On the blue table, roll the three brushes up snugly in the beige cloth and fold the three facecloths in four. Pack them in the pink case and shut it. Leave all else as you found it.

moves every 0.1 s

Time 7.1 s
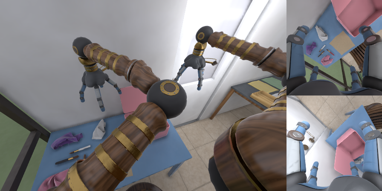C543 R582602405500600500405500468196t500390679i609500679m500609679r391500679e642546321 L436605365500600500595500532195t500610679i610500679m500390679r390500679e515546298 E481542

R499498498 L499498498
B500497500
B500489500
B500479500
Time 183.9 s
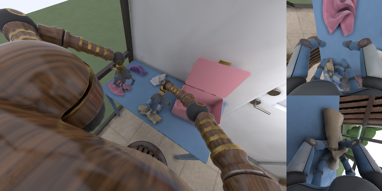C558 R516712340451554432420440510036t500472678i526501678m501526678r473499678e570620299 L461676386500600500483500599080t500550679i549500679m500450678r450500679e381544355 E535558

R502497506
R501497502501500499500
Re471498501
R500496495
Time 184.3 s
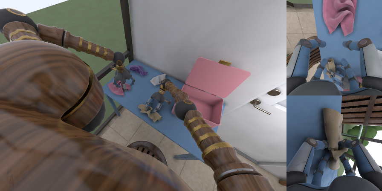C558 R517713343451555432420441509036t500472678i526501678m502527678r474499678e554618301 L461676386500600500483500599080t500550679i549500679m500450678r450500679e381544355 E535558

hold
R501495494
hold
hold
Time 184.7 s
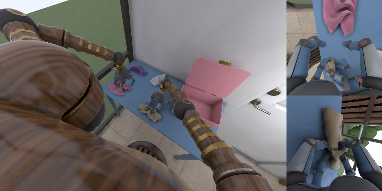C558 R517712343452555432420441509036t500472678i526501678m502527678r474499678e552618301 L461676386500600500483500599080t500550679i549500679m500450678r450500679e381544356 E535558

hold
hold
hold
R501496495501500499500m498498499e523502500
R501495495502500499500t500498500i502499500m498502500r497501500
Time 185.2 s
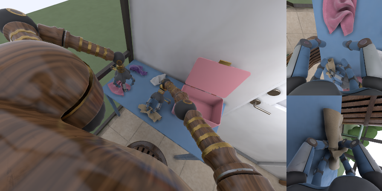C558 R517712343452556432419442509036t500472678i526501678m502527678r474499678e557618301 L461676386500600500483500599080t500550679i549500679m500450678r450500679e381544355 E535558

R502493495503500499500t500492501i510499501m498509501r490501501
R502493496503500499500t500488501i515499501m499514501r486501501
R501494497503501498500t500490501m500512501r488500501
R500496498503501498500t500494500
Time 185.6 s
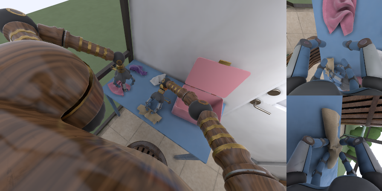C558 R517711343454560435418443506058t500461679i539500679m500539679r461500679e574617300 L460676386500600500483500599080t500550679i549500679m500450678r450500679e380544355 E535558

R501496498503500499500r497500500
R501496498502500499500
R502495499503500498500
R502494501504500498500
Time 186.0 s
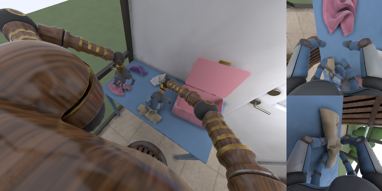C558 R518710343455564437416445504064t500458679i541500679m500541679r458500679e580616299 L461676386500600500483500599080t500550679i549500679m500450678r450500679e381544355 E535558

R503493502503500498500
R503493502503500498500
R503494502504500497500
R503494502504500497500
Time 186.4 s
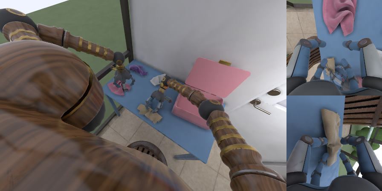C558 R519709345458569441414448501064t500458679i541500679m500541679r458500679e585614299 L460676386500600500483500599080t500550679i549500679m500450678r450500679e381544355 E535558

R503493502504500498500
R503493502504500498500
R503492502505500497500
R503490503506500495500
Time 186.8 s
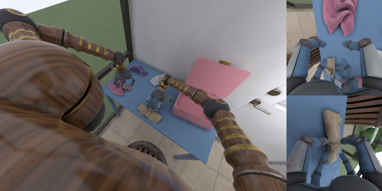C558 R520707347461574445412452498064t500458679i541500679m500541679r458500679e590611299 L460676386500600500483500599080t500550679i549500679m500450678r450500679e381544355 E535558

R504488502508500494500
R503487502509500494500
R503487502509500494500
R503487502509500494500
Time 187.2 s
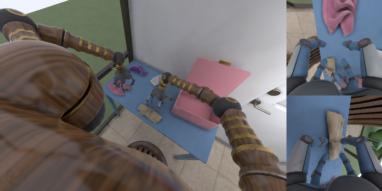C558 R522702349469584455408461492064t500458679i541500679m500541679r458500679e598606298 L460676386500600500483500599080t500550679i549500679m500450678r450500679e380544355 E535558

R500486499509500494500
R498485496509500494500
R496484493509500494500
R496484492509500494500
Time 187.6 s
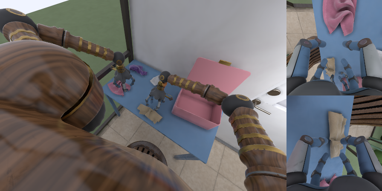C558 R522698349476591466405470488064t500458679i541500679m500541679r458500679e606600298 L460676386500600500483500599080t500550679i549500679m500450678r450500679e380544355 E535558

R495484491509500494500
R495484491509500494500e505483504
R495484491509500494500e503482505
R495484491508500494500e501484505
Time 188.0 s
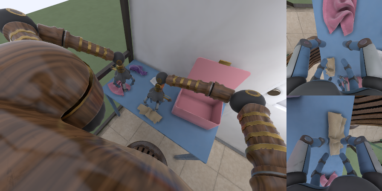C558 R520692346485597480403482485064t500458679i541500679m500541679r458500679e610591299 L460676386500600500483500599080t500550679i549500679m500450678r450500679e380544355 E535558

R495485491508500494500
R495484491509500494500
R495484491509500494500
R495485491508500494500
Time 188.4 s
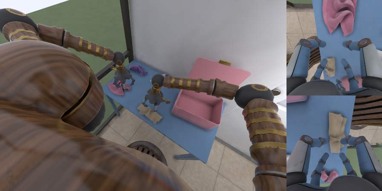C558 R518685343495600495402495483064t500458679i541500679m500541679r458500679e610584300 L460676386500600500483500599080t500550679i549500679m500450678r450500679e380544355 E535558

R497490494505500496500
hold
hold
hold
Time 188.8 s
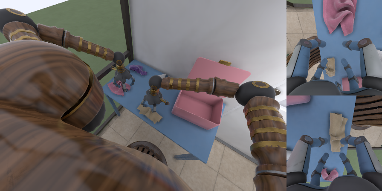C558 R517683342499600499401499483064t500458679i541500679m500541679r458500679e609582302 L461676386500600500483500599080t500550679i549500679m500450678r450500679e381544356 E535558

hold
hold
Rt500498501i505500501m500503501r496500502
Rt500483505i525500505m500518505r476500506
Rt500458506i559500502m500541505r437500501
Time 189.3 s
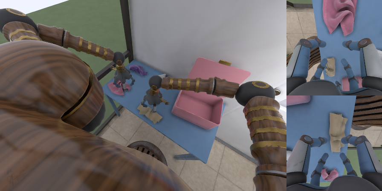C558 R517683342499600499401499483068t500456680i544500680m500543680r455500680e609582302 L460676386500600500483500599080t500550679i549500679m500450678r450500679e381544355 E535558

Rt500445500i584500486m500556500r412500482
Rt500456495i567500480m500548495r427500474
Rt500475494i537500483m500529494r459500478
Rt500488496i516500489r483500488
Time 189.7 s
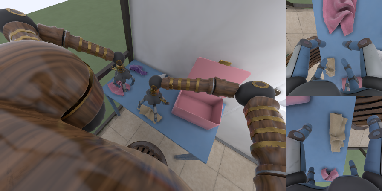C558 R517683342499600499401499483191t500395680i632500668m500605680r361500663e609582302 L460676386500600500483500599080t500550679i549500679m500450678r450500679e381544355 E535558

Rt500494498i512500491r493500494
Ri510500493
Rt500501500r498500499
R500499499500501500500t500510501i503500498m500496500
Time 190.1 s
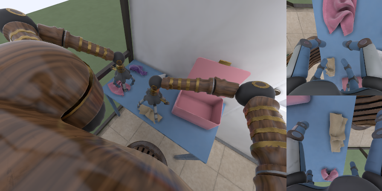C558 R517683342499600499401499483196t500389678i645500658m500609679r354500657e609582302 L460676386500600500483500599080t500550679i549500679m500450678r450500679e381544355 E535558

R499501499500504500500t500514501m500490500
R498503498501507500500t500512500m500489500
R498503498501508499500t500507499m500489499
R499503498500507499500t500505499m500490499e495503502
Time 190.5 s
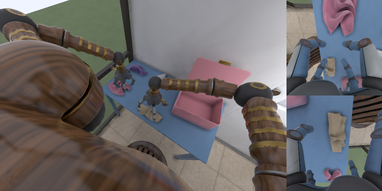C558 R516684342499600500400499491175t500404679i646500658m500598679r354500658e609584302 L460676386500600500483500599080t500550679i549500679m500450678r450500679e381544355 E535558

R499503498500507500500t500504500m500489500
R498503498500508500500t500506500m500488500
R498503498500508500500t500507500m500487500
R499503499500507500500t500508500m500488500
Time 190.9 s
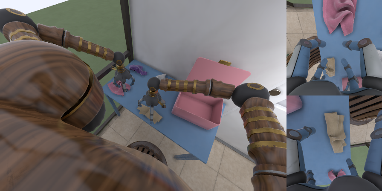C558 R515686342500600499400500504150t500412679i646500658m500581679r354500658e607585302 L460676386500600500483500599080t500550679i549500679m500450678r450500679e381544355 E535558

R499503499501507500500t500508500m500488500
R499503498501508500500t500508500m500488500
R499503498500508500500t500508500m500488500
R499503499500507500500t500508500m500488500
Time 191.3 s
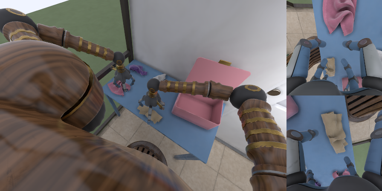C558 R515688342500600500401500514128t500421679i646500658m500568679r354500658e607588301 L460676386500600500483500599080t500550679i549500679m500450678r450500679e381544355 E535558

R498503499500507500500t500508500m500488500
R498502498500507500500t500510500m500488500
R499502498501508500500t500512500m500488500e496504501
R499503498501508500500t500512500m500488500
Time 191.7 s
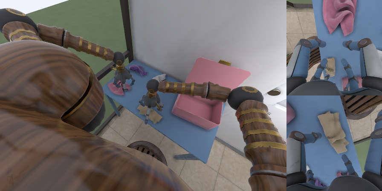C558 R514690342500600500404500527097t500435679i646500658m500552679r354500658e606590301 L460676386500600500483500599080t500550679i549500679m500450678r450500679e381544355 E535558

R498503498500507500500t500512500m500488500
R498503498500507500500t500512500m500489500
R499503499500508500500t500512500m500495500
R499504499500507500500t500512500m500496500
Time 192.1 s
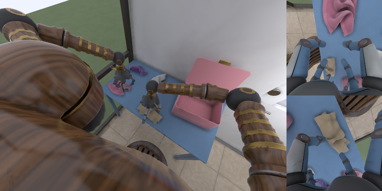C558 R513692341500600500408500538069t500451679i646500658m500539679r354500658e605592301 L460676386500600500483500599080t500550679i549500679m500450678r450500679e381544355 E535558

R499505499500507500500t500512500
R499506498501507500500t500503499m500492498
R500507497501506500500t500501500m500499500
R500508497500506500500t500502499m500498499
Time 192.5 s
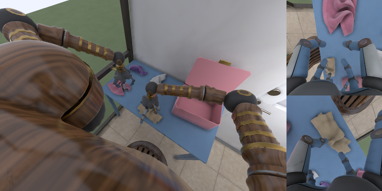C558 R513695341500600500412500547056t500460678i646500658m500535678r354500658e605595300 L460676386500600500483500599080t500550679i549500679m500450678r450500679e381544355 E535558

R500508498500506500500t500509498i497500502m500492497r502500502
R500508498500506500500t500503501i500499500m500502501r500500499e494506500
R500508498500506500500t500501500i500499500m500498500r500500499
R500508498500507500500t500498501i502500498m500506502r497500497
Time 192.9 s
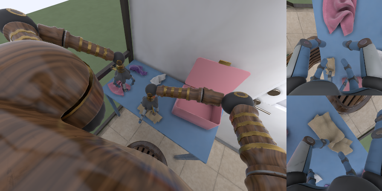C558 R513700341500600500417500556050t500464678i645500658m500533678r358500661e604598299 L460676386500600500483500599080t500550679i549500679m500450678r450500679e381544356 E535558

R499508498500507500500
R500505498501505500500r495500496
R500502498m500501500r495500496
Rr497500497
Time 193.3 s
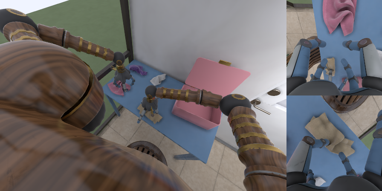C558 R513704341500600500421500562054t500464679i646500657m500537679r355500658e603601298 L461676386500600500483500599080t500550679i549500679m500450678r450500679e381544356 E535558

hold
hold
Rr497500497
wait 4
R501499499
R501499500
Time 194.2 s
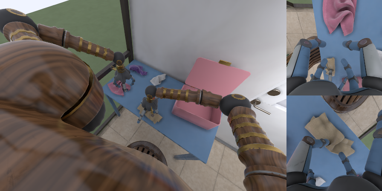C558 R513704341500600500421500562054t500463679i646500657m500536679r356500660e603601299 L460676386500600500483500599080t500550679i549500679m500450678r450500679e381544356 E535558

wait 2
R500498498
hold
R501501498
R501503498
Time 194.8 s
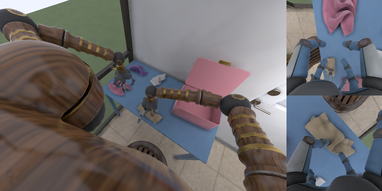C558 R513704341500600500421500562054t500463679i646500657m500536679r356500660e603601298 L461676386500600500483500599080t500550679i549500679m500450678r450500679e381544356 E535558

R502505497
R502505497
R502504497
R502504498
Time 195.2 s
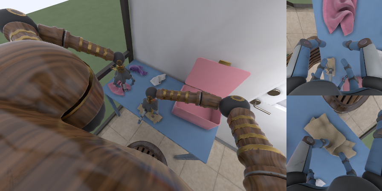C558 R514707340500600500421500562054t500463679i646500657m500536679r356500660e603603298 L460676386500600500483500599080t500550679i549500679m500450678r450500679e381544356 E535558

R501502498
R500500498
hold
hold
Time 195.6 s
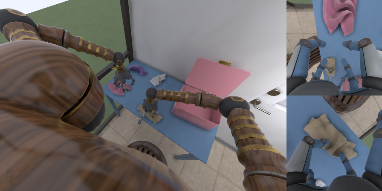C558 R514708340500600500421500562054t500463679i646500657m500536679r356500660e603603297 L460676386500600500483500599080t500550679i549500679m500450678r450500679e381544356 E535558

R500501499
R500503499
R500502498
hold
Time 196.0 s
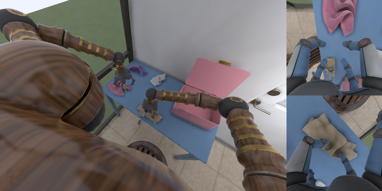C558 R514709340500600500421500562054t500463679i646500657m500536679r356500660e603604297 L460676386500600500483500599080t500550679i549500679m500450678r450500679e381544356 E535558

hold
R501500499
R500502499
hold
hold
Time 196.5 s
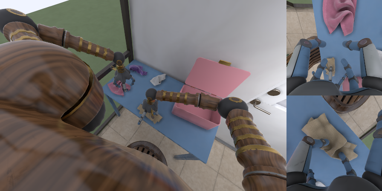C558 R514710340500600500421500562054t500463679i646500657m500536679r356500660e602605297 L460676386500600500483500599080t500550679i549500679m500450678r450500679e381544356 E535558

R501498499
hold
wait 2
R500500499
R500501499e496500502
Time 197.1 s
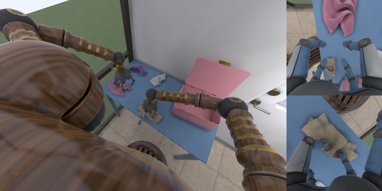C558 R514711340500600500421500562054t500463679i646500657m500536679r356500660e603605297 L460676386500600500483500599080t500550679i549500679m500450678r450500679e381544356 E535558

hold
hold
hold
hold
R500500498
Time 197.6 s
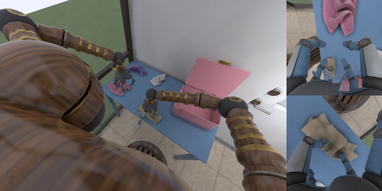C558 R514711340500600500421500562054t500463679i646500657m500536679r356500660e602604297 L460676386500600500483500599080t500550679i549500679m500450678r450500679e381544356 E535558

R500501498
hold
R500499499
hold
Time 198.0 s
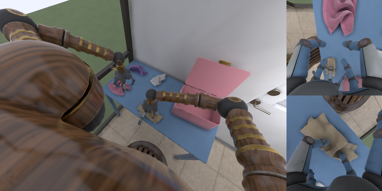C558 R514712340500600500421500562053t500463679i646500657m500536679r356500660e602605297 L460676386500600500483500599080t500550679i549500679m500450678r450500679e381544356 E535558

hold
R500500499
R500501499
Rm500501501
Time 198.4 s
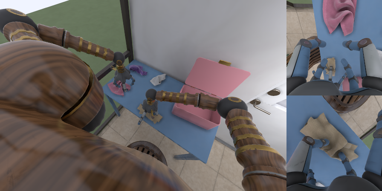C558 R514712340500600500421500562053t500464678i646500657m500536678r356500660e602605297 L460676387500600500483500599080t500550679i549500679m500450678r450500679e381544356 E535558

R501501498m500502501
hold
Rt500499501
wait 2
R499501499t500492501m500509501
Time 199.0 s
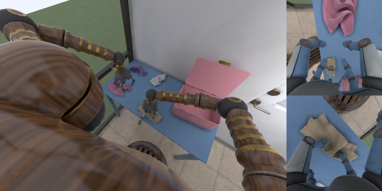C558 R514712340500600500421500562053t500464679i646500657m500536678r356500660e602605297 L461676387500600500483500599080t500550679i549500679m500450678r450500679e381544356 E535558

R498500500t500484500m500516501
R498500500t500480500m500520501
R498500500t500484500m500518501
R497499500t500490500m500515501
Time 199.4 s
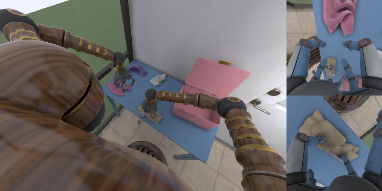C558 R513712341500600500421500562082t500447678i646500657m500549678r356500660e601605298 L461676387500600500483500599080t500550679i549500679m500450678r450500679e381544356 E535558

R497499500t500496500m500505500r498500498
Rt500508499i497500503m500488498r499500499
R500499499t500518496i493500506m500476494r503500502
Rt500523494i492500506m500468490r506500505
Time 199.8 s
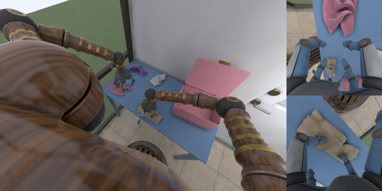C558 R512712341500600500421500562074t500451677i643500660m500544676r359500662e600605298 L461676386500600500483500599080t500550679i549500679m500450678r450500679e381544356 E535558

Ri492500506m500478492r507500506
Rt500490504i506500495m500518506r490500491
Ri508500494r490500491
Rr492500493
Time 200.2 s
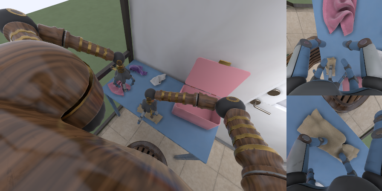C558 R512712341500600500421500562071t500453678i644500659m500543677r357500660e600605298 L461676386500600500483500599080t500550679i549500679m500450678r450500679e381544356 E535558

Ri502500498r497500497
R500499499t500495501m500507501
R499499500t500489501m500514501r499500499
R498499500t500483500m500521500
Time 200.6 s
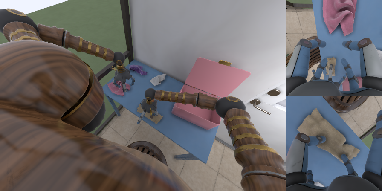C558 R512712342500600500421500562086t500447679i645500658m500552678r355500658e600605298 L460676386500600500483500599080t500550679i549500679m500450678r450500679e381544356 E535558

R498499500t500483500m500520500
R498500501m500516500
R498499501t500496500
Rt500503499i499500501m500497500r501500501
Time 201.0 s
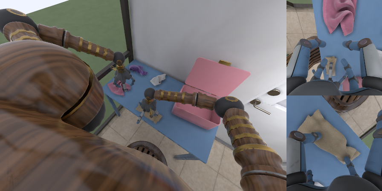C558 R511712342500600500421500562117t500432679i646500658m500568678r354500657e599605298 L461676386500600500483500599080t500550679i549500679m500450678r450500679e381544356 E535558

Rt500512498i495500505m500483498r505500504
Rt500519497i492500506m500472495r507500506
R500499499t500519497i492500506m500473494r508500506
Ri492500506m500485498r508500506
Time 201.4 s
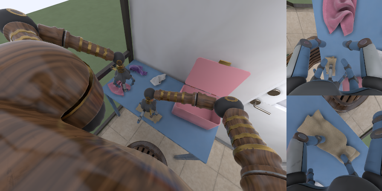C558 R511712342500600500421500562081t500447676i639500663m500547675r360500662e599605298 L461676386500600500483500599080t500550679i549500679m500450678r450500679e381544356 E535558

Rt500505500i492500505m500496501r508500506
Rt500501502i492500505m500502503r508500505
Ri492500505m500503503r508500505
Rt500499502i493500504m500503502r508500505
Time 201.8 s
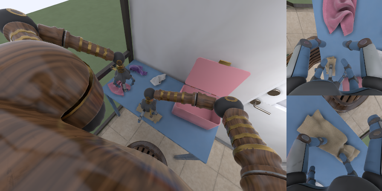C558 R511712342500600500421500562067t500455677i629500670m500541676r371500670e599605298 L461676386500600500483500599080t500550679i549500679m500450678r450500679e381544356 E535558

Ri496500503r505500503
Ri502500499m500502501r498500499
Rt500499501i507500496m500502501r493500496
R502499501i509500494m500502501r490500494
